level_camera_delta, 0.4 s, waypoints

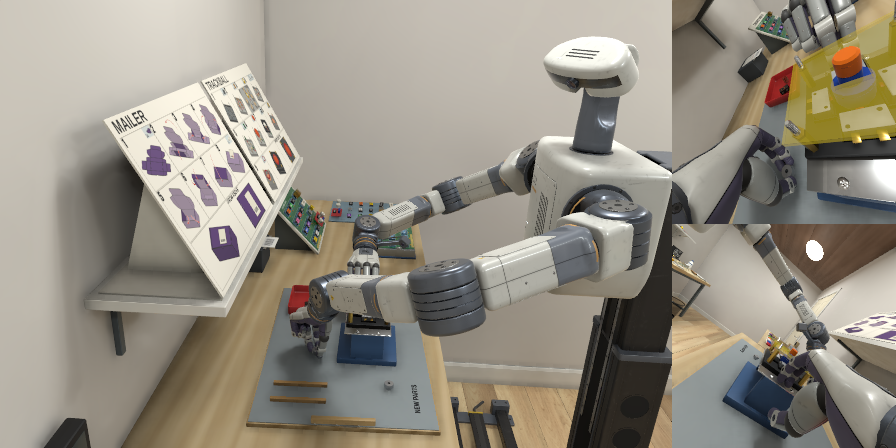R 93 647 1181, -5 81 -59, -5 -59 -80, 37, tips 15 21 125, 23 72 125, 7 73 125, -10 40 66, -21 39 60. L -27 701 1057, 0 100 0, 43 0 -90, 13, tips 15 -32 124, 24 -59 125, 6 -60 125, -10 -40 59, -21 -40 54. Base. Camera 1579, 1 36 93, 100 -2 0

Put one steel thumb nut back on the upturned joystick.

R501511502503500499485t500500500m499485497r500500500l500500500 L500468501500489500487t501490497i499505499m500504498r500499497l500499498
